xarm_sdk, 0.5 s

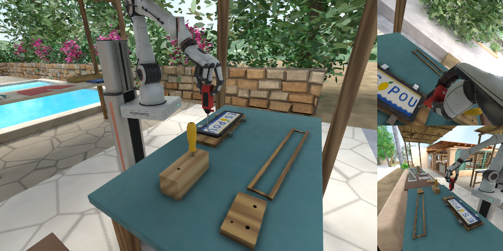R 456 -191 239, 1 0 -100, 97 -25 1, 36, tips 21 38 176, 33 95 178, 8 95 177, -14 61 79, -31 59 72. Base. Camera 638 -987 419, -30 87 -39, 95 32 -4
arm.set_servo_cartesian([456.4, -190.8, 239.3, 179.7, -0.3, 75.5])
arm.set_gripper_position(224)
arm.move_thumb(21.1, 38.0, 176.0)
arm.move_index(33.0, 95.3, 177.7)
arm.move_middle(8.4, 95.4, 177.3)
arm.move_ring(-14.1, 61.2, 79.4)
arm.move_little(-31.2, 59.4, 72.0)
base.move(0.0, 0.0, 0.0)

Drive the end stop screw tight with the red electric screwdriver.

arm.set_servo_cartesian([456.9, -190.5, 241.0, 179.6, -0.8, 75.5])
arm.set_gripper_position(133)
arm.move_thumb(23.6, 66.3, 167.9)
arm.move_index(31.4, 80.2, 173.6)
arm.move_middle(7.9, 81.4, 172.3)
arm.move_ring(-14.3, 61.5, 79.1)
arm.move_little(-30.4, 59.0, 72.8)
base.move(-0.1, 0.0, 0.0)
